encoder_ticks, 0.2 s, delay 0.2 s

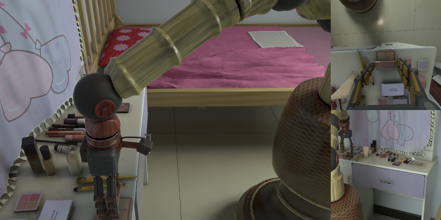R joints -71 55 2 59 -1 62 27, 293 754 64, 3 2 -100, -70 71 0, 73. Torso joints 102. Camera -75 952 607, 56 -57 -59, -72 -70 0
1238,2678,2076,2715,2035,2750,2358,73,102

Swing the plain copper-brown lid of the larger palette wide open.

1253,2777,2027,2583,2072,2909,2331,62,102
